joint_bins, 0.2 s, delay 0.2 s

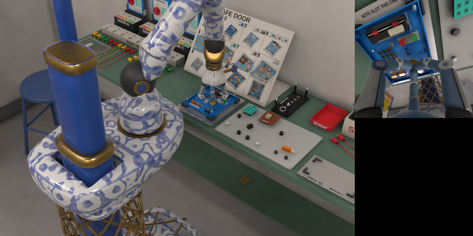R joints -148 -32 -147 130 -39 27 172, 404 -19 41, 0 0 -100, -76 -65 0, 6, tips 0 -12 133, 9 4 132, -10 5 133. Torso joints 524. Base. Camera -719 -900 1061, 57 54 -61, 68 -73 -2

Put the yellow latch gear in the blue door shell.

128 128 129 128 128 128 128 0 128 128 128 128 128 128 128 128 128 128 128 128 128
